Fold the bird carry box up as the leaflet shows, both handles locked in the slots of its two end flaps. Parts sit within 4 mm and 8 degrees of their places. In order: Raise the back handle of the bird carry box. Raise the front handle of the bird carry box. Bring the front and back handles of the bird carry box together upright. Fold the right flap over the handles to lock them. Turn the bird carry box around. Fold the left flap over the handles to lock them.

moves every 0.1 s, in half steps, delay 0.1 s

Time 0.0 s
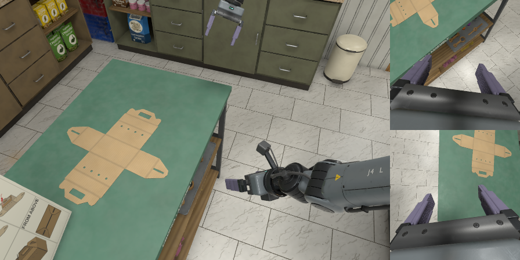C550 R523651486463578449407470521094e611561546 L533676349459577548590525537094e579556284

hold
B501501505
B504505518
B507509535
B509513550
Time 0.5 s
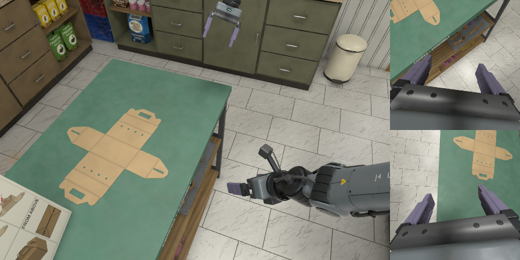C550 R517651478466578447406470516094e602561543 L534677342457577546588525541094e584556280

B511516560
B513518565
B513518564
B511516559
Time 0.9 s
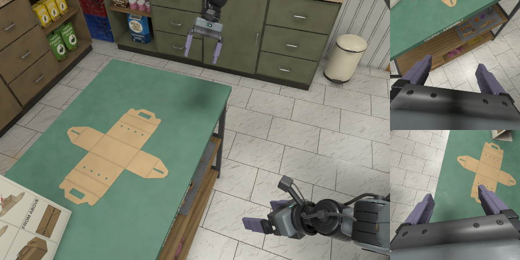C550 R500651447477578442405470498094e571561527 L543676317448577537578525557094e604556265

B509513548
B506509534
B503504516
hold
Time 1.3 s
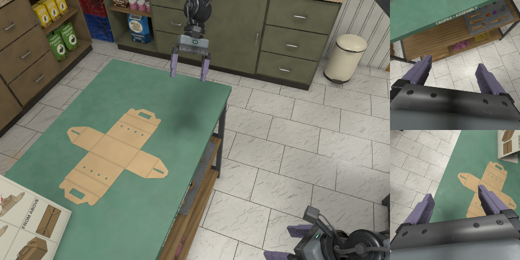C550 R493651429483578440405470488094e556561517 L550676304445577531572525565094e615556260

hold
hold
hold
hold
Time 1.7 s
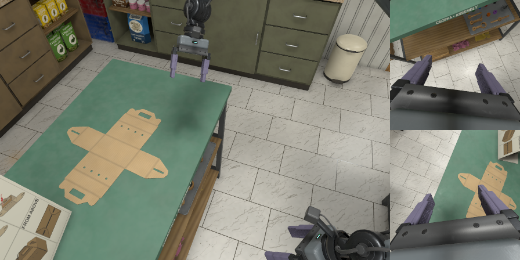C550 R494651429483578440405470488094e555561516 L550676304445577531572525565094e616556259

R488494508499504497476 L479484522504508500476
R477488515499508497500 L456468543506516500500
R468482522497512497500 L437456559508520501500
R465482525496514494500 L431450570511524500500
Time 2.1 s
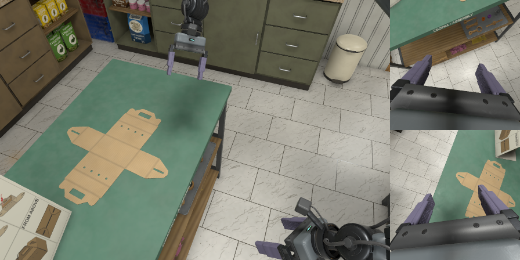C550 R489649432481578440404472494089e555561517 L542671312448576540578522559090e615556260

R458480531497518492500 L418442580511528498500
R453476533497520492500 L408436585511530498500
R452478535494520493500 L408436585511530498500
R453480533492520493500 L411438582510530497500
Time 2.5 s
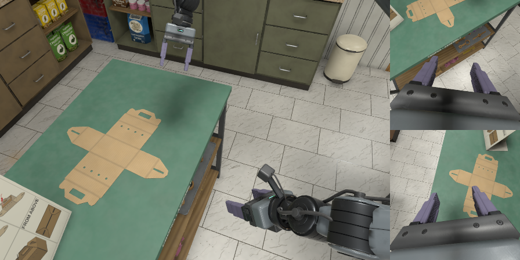C550 R481645438478577440403477506070e555560517 L525659328458572554588518545070e611564261

R454482532492520493500 L415442577508530497500
R454482530492520493500 L417444573506530496500
R458486531490520492500 L421448568506530496500
R459486529490518492500 L425452563504532495500
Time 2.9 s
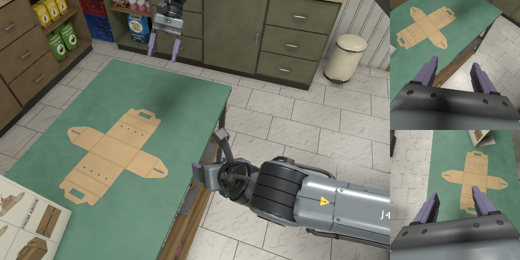C550 R471641445473574439404484522070e555559516 L506646345473569567596513525070e595579270

R460488527489518494500 L428456560505532493500
R460488526489518494500 L429456557503532493500e372476578
R465492523489518494500 L440462550503530493500e377452575
R468494522489516494500 L444466541501528492500e388434579
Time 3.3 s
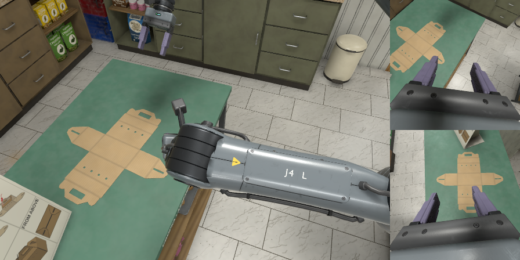C550 R461638452468570437408492538070e554561514 L489635360497568574600507498070e562577290

R474496518491512495500 L456476532501526492500e401430586
R477496515491510495500 L460478526501522492500e413424593
R482498513493510495500 L468482518500518494500e430424587
R488500510494508498500 L474486512498514495500e451436578
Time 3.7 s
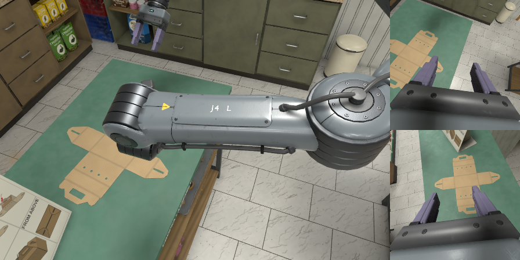C550 R456637456465568435411499546070e552562512 L481630366514566574598501480070e543561309

R492500505 L486494503497508497500
L496498499
R501500498 L501504496500500500500
hold
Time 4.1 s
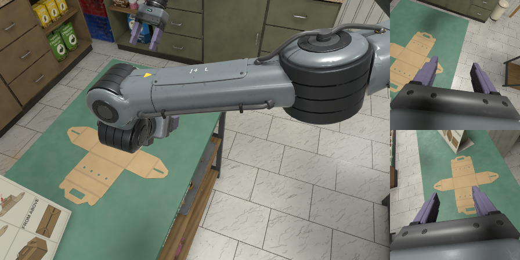C550 R455637456464567435412500548070e552563512 L479629366517567572597500477070e540556316

hold
R500504500 L502504501
R500510500e498510499 L502512501e501512498
R501520498e500520500 L500520500e500520500
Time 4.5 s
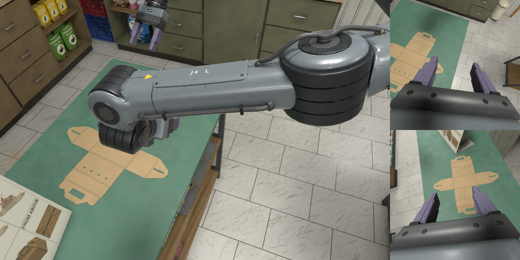C550 R455638456464567435412499548070e552564511 L479631366517567572597500477070e540557316

R500526500e500528500 L500528500e500528500
R500532500e500532500 L500532500e500534500
R500540500e498538499 L500540500e500538500
R500548500e499542497 L500548500e499542502
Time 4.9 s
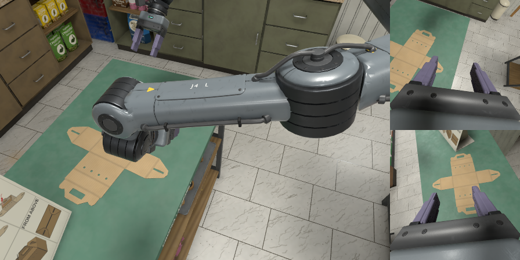C550 R455644456464567435412499548070e552569511 L479637366517567572597500477070e540562316

R500548500e499544497 L500548500e499544504
R500544500e501544498 L500544500e499544502
R500542500e500542500 L500542500e500542500
R500542500e500540500 L500542500e500542500
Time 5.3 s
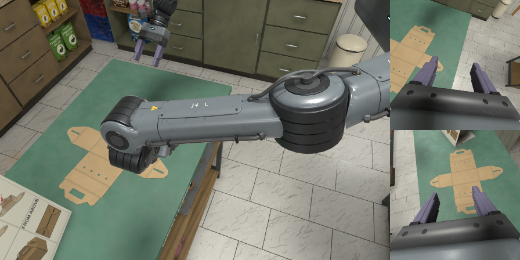C550 R455655456464567435412499548070e552578511 L479647366517567572597500477070e540572316

R500540500e500540500 L500540500e500542500
R500540500e500542500 L500540500e500542500
R500538500e500540500 L500538500e501540498
R502542501e500540500 L500540500e500540500
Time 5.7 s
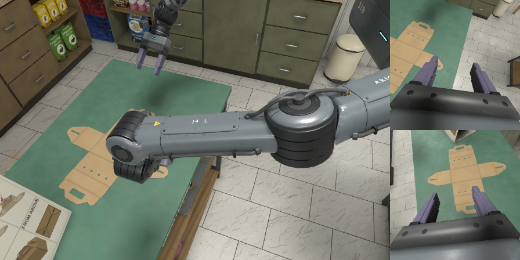C550 R455664456464567435412499548070e552588511 L479656366517567572597500477070e540581316

R500540500e500540500 L500540500e500538500
R500538500e500540500 L500540500e500538500
R500536500e500538500 L500538500e501538498
R500538500e500538500 L500536500e500538500
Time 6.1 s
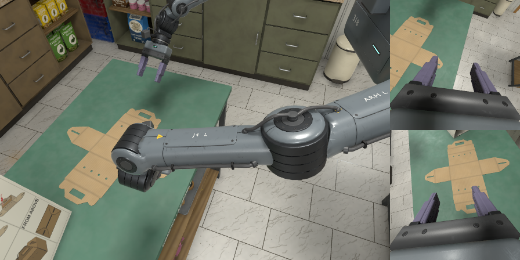C550 R455673456464567435412499548070e552596511 L479665366517567572597500477070e540590316

R500538500e498538499 L500536500e500538500
R500538500e500538500 L500538500e500538500
R500538500e500538500 L500538500e500538500
R500538500e500538500 L500538500e500538500
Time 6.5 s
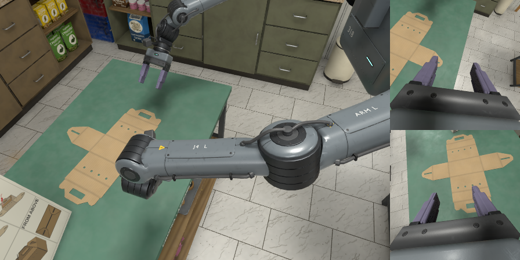C550 R455681456464567435412499548070e552605511 L479674366517567572597500477070e540598316

R500538500e500536500 L500538500e500538500
R500536500e500536500 L500536500e501538498
R500538500e500538500 L500538500e500538500
R500538500e500538500 L500538500e500538500
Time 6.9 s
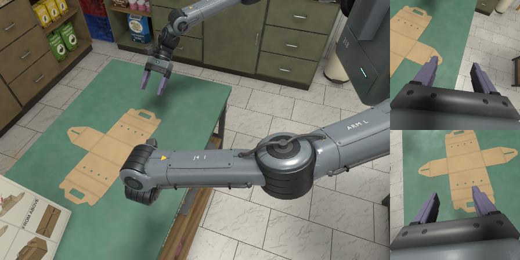C550 R455689456464567435412499548070e552613511 L479682366517567572597500477070e540607316

R500536500e500538500 L500536500e500538500
R500536500e500538500 L500536500e501538498
R500538500e500538500 L500538500e501538498
R500538500e500538500 L500538500e500538500
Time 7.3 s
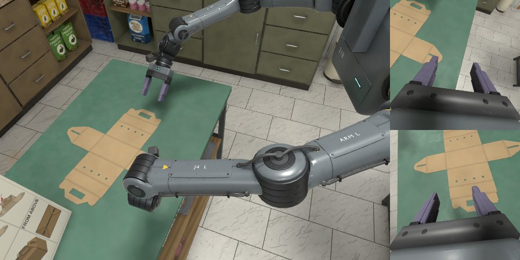C550 R455698456464567435412499548070e552622511 L479690366517567572597500477070e540615316

R500538500e500538500 L500538500e500538500
R500538500e500538500 L500538500e500538500
R500538500e500538500 L500538500e500538500
R500536500e500538500 L500538500e500538500
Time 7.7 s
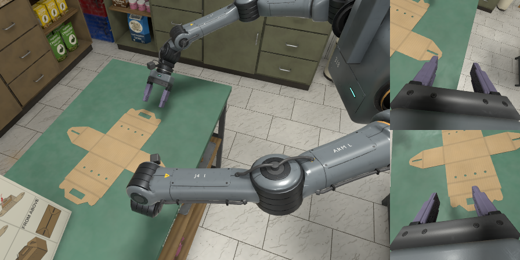C550 R455706456464567435412499548070e552630511 L479699366517567572597500477070e540624316

R500536500e500536500 L500536500e500538500
R500534500e499536502 L500534500e501536498
R500528500e500534504 L500528500e500534496
R500520500e500524504 L500518500e500524496
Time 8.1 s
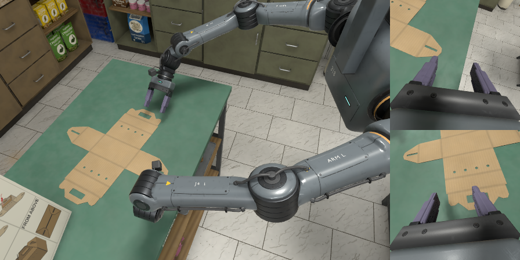C550 R455715456464567435412499548070e552640511 L479707366517567572597500477070e540634316

R500510500e499512502 L498510499e501512498
L498504499
hold
hold
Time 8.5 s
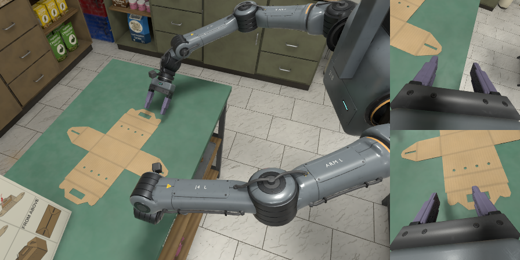C550 R455716456464567435412499548070e552642512 L479708366517567572597500477070e540635315

hold
R500502500
R499506497
R497516492
R492528486499500497500
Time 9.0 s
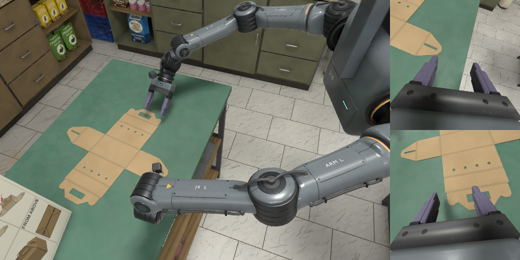C550 R455717456464567435412499548070e552642511 L479708366517567572597500477070e540635315

R492538486
R495542490
R500538496
R498526499
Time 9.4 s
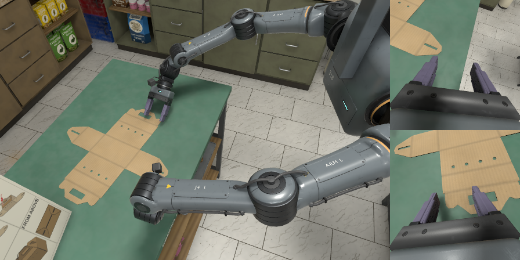C550 R454725453465567434412501547070e550646505 L479708366517567572597500477070e540635315

R498514499
R500506500500500500480
hold
hold
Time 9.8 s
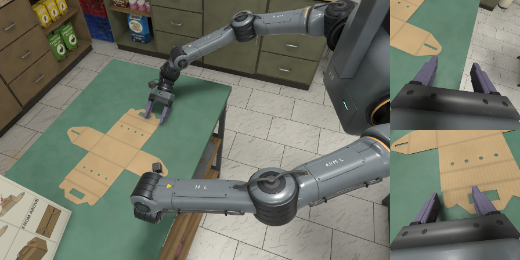C550 R454727453465567434412500548069e550647504 L479708366517567572597500477070e540635315

hold
R501506498
hold
hold
R503506497501500498494
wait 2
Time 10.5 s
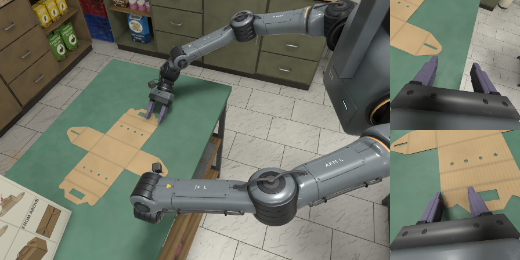C550 R453727454464567435412500548053e549648504 L479708367517567572597500477070e540635315

R523498507501496498500 L501504498
R546494515501492498500 L501508498
R567492526498490499500 L503512503e501502496
R581494529498488499500 L503514503e500502494
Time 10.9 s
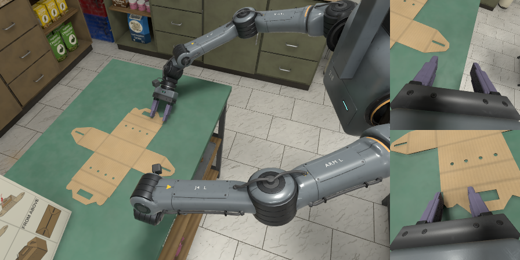C550 R460726456467567434410500544053e552646509 L479709366517567572597500477070e540635316

R589498530500486500500 L500514500e501502498
R594500529500486500500 L500514500e500504500
R595500532498484499500 L500512500e500502500
R595500532498484499500 L500514500e500502500
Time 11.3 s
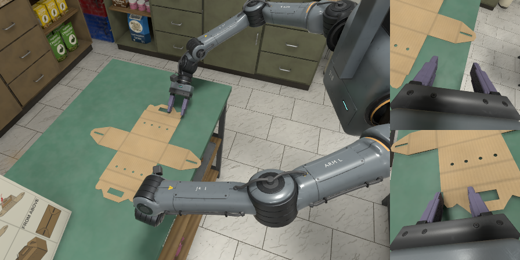C550 R480726462474567431406500535053e564644525 L479712366517567572597500477070e540636315

R587500529500486500500 L500512500e498504499
R580502526500488500500 L500510500e501502498
R563504520498490499500 L500510500e501502496
R546508513498492499500 L500508500e499502497
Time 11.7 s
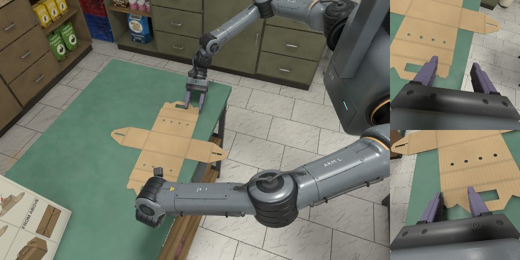C550 R499726469481567428403500526053e576640536 L479715367517567572597500477070e540636315

R525508507 Le501500498
hold
hold
R500500500
L500502500
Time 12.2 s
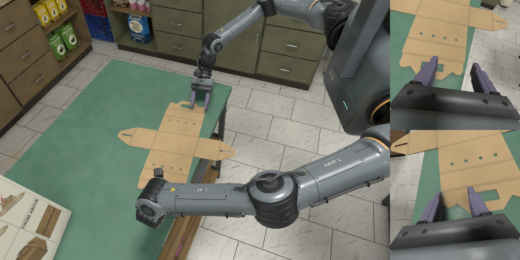C550 R503727470483566427403500523053e579640538 L479716367517567572597500477070e540637315

L502514507
L505526515e503510499
L506536517e503512499
L505540510e500516504
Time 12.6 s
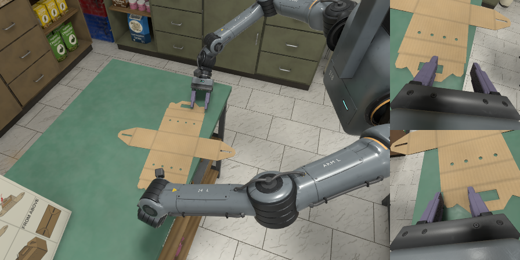C550 R503727470483566427403500523053e580640538 L480721369517567572597500477070e541638315

L502538507e502516507
R500500500501500498500 L501532503e500512504
L500518500
hold
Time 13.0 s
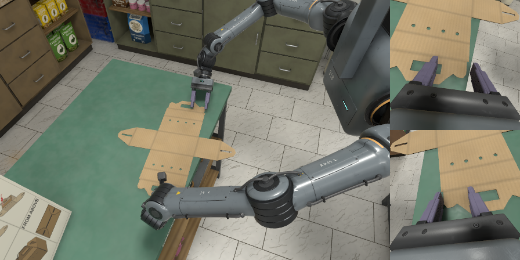C550 R503726470483567428403501523053e579640538 L480727370517567573597500477070e541641317

L500504500500500500480
hold
hold
hold
hold
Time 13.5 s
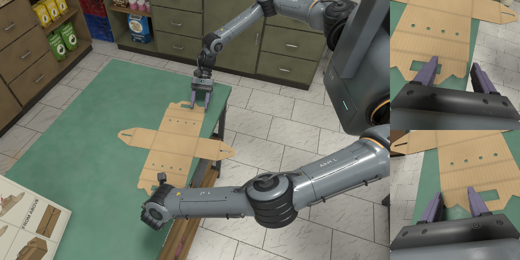C550 R503727470483567428403500523053e579640538 L480727370517566573597500477057e541641317

hold
L502504501497498501494
hold
L502504501500500500500
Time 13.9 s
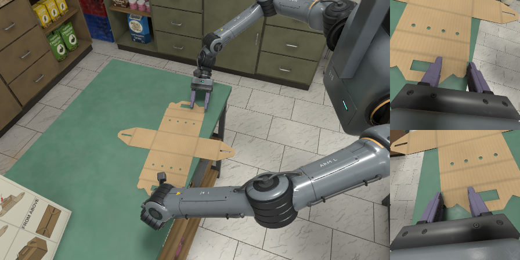C550 R503727470483567428403500523053e579640538 L480727370517567572597500477053e541641316

hold
hold
R500492500503500497500 L500494500496498500500
R501482498508498497500 L499484502491498501500
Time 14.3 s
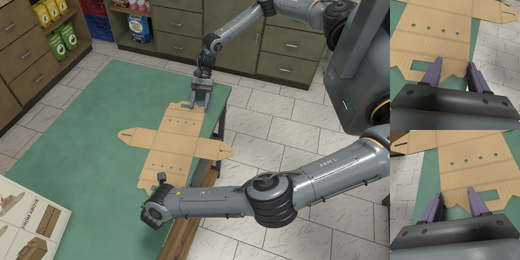C550 R503726470483567428403501523053e579640538 L480727370517567572597500477053e541641317

R499470497514498497500 L499468502486498503500
R498462493519498496500 L499460504481500506500
R498454489524498494500 L499452508476500508500
R498446484529498492500 L502446516469500508500
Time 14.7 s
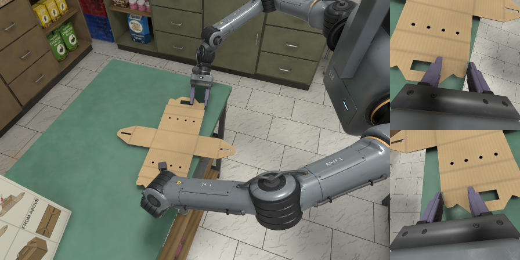C550 R503718469486578439403501523053e577633538 L480718370514579560597500477053e541631312

R494440476533498491500 L505440526467500507500
R491440467538498491500 L507440533465500508500
R490442460540498490500 L508442540460500508500
R489444457540498490500 L509444544460502508500
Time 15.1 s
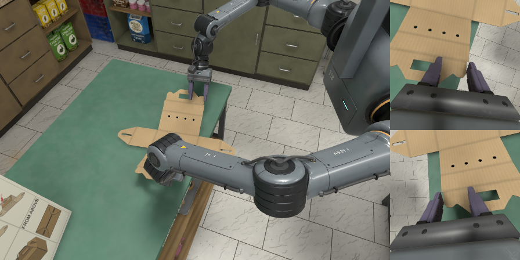C550 R502707464491591460403501523053e570627534 L481707375509591540598500478053e540620313

R489448455540498492500e422444417 L510448547460502508500
R491456451537498493500e429430406 L512456547463502507500
R490466453531500492500e440430404 L513466545468502505500
R492472460526500493500e454444412 L511474538475500503500
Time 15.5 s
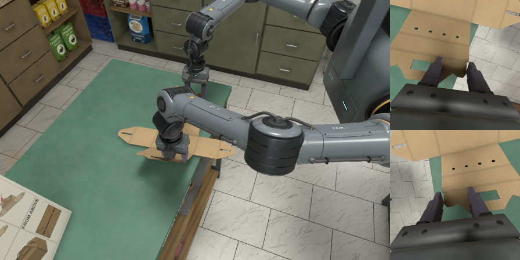C550 R500697455498599488403501523053e553614517 L483697385502599512597501478053e537608328

R494482470517498496500e471462435 L508484529484500502500
R498494484507498498500e489476468 L505494515491500501500
R502508507491500501500e512492519 L500506494508500497500
R507520526477500504500e536512569 L495518473524500494500
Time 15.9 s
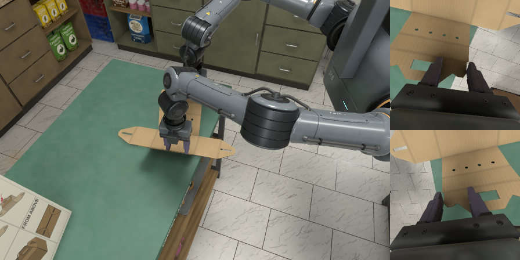C550 R499694451500600496403501523053e548605505 L484694389500600504597500478053e536604338

R511532538467500509500e555540602 L493532457533500491500
R513540545462502509500e566558607 L492540454538500491500
R511544545462502509500 L490544458538498491500
R508546540465502508500 L491546462535498492500
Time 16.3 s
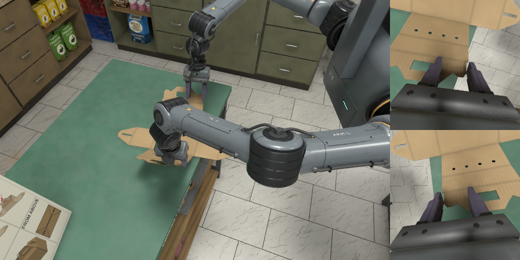C550 R501702460494595470402501522053e561615526 L482702379507595530597500477053e538613320

R506544530471502508500 L492544469530498494500
R504538523478502507513 L494540476521498495513
R501522513488502504500 L497524486511498498500
R500508506
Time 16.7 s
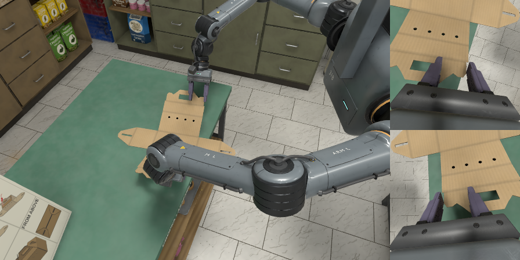C550 R502710465490588454403501522053e569622533 L481710374511589545597500477053e539620314

hold
hold
hold
hold
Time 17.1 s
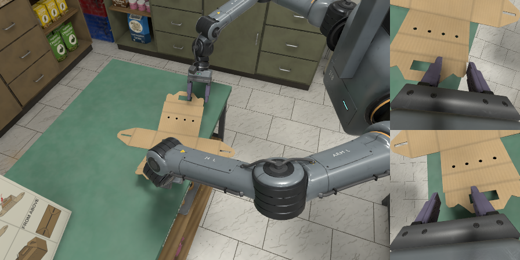C550 R502710466489588454403500523066e570622534 L481710374511588546597500477065e540621313

hold
R498498499 L500498500500498500500
R494484500499506497500 L499488502500492500500
R487470501497516492476 L499476504500480500476
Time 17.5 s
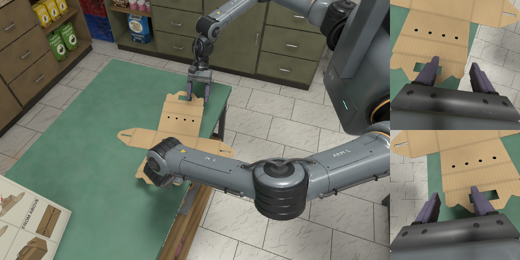C550 R502710466489588454403500523066e570622534 L481710374510588546598500479066e540621313

R479470511493538485500 L495470496505454498500
R476476523490558475500 L491472484512426496500
R475484531486570469500 L489480472519410494500
R471488536484576468500 L486484469526406495500
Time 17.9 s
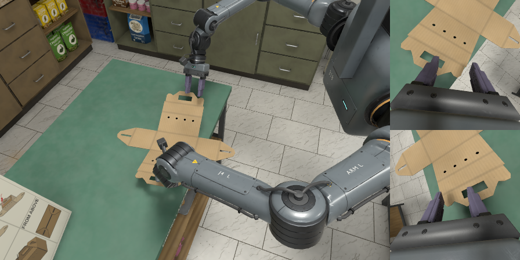C550 R497703469486587453417516554043e571622535 L479704372491585551598498521066e546623301

R470494540481580465500 L482488468537406493500
R469498542479580464500 L484494464546406492500
R472506541479578464500e509512505 L486502463551410490500
R474510539479576466500e508512507 L487506467555418491500
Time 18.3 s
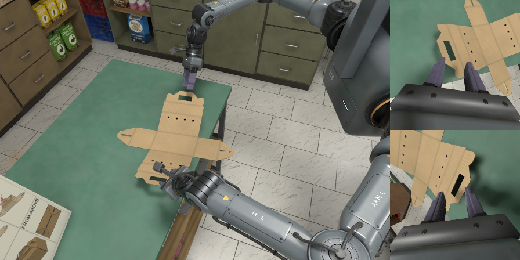C550 R490702478480584450469543585042e574625537 L476702364457571555560477577042e561634282

R480516531480566469500e505516504 L488512474554432493500
R486520520484552475500 L491514484546448496500
R492516510490530486500 L495510492527470497500
hold
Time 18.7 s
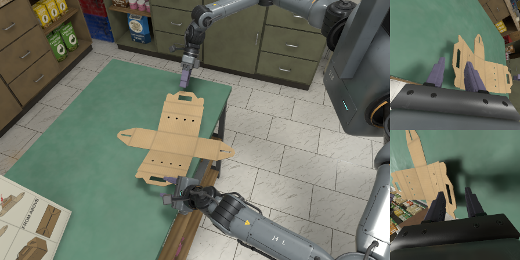C550 R487706484475582449519556581042e575629537 L474704359434554552518445581042e574644275

L498500499502500501500
L500502500
hold
hold
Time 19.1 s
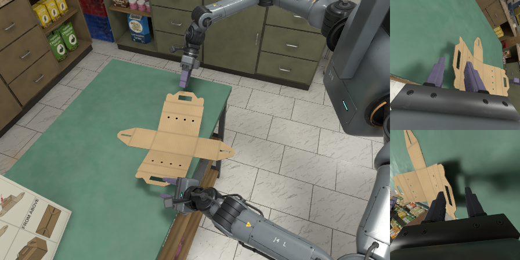C550 R486706484474582449519556581042e575629537 L474704359434553552518444581042e574644275

hold
L499500502
hold
L499500502
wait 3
R496506494486498503500 L503516503514498497500
